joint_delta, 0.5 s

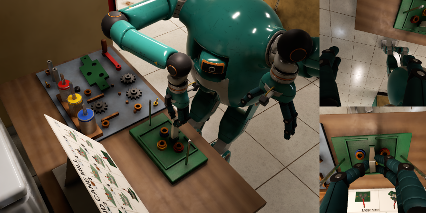R joints 114 28 -72 99 95 -91 13, 396 76 140, -1 2 -100, 14 99 2, 6, tips 0 -13 145, 12 11 146, -12 11 146. L joints -2 114 55 118 -55 104 -42, 323 333 306, 0 0 -100, 0 -100 0, 126, tips 0 75 145, 12 -74 147, -12 -74 147. Torso joints 426. Base. Camera 926 521 928, -49 -48 -73, -72 70 2

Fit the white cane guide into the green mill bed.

R489498492505488508502494t500516492i500487494m500487494
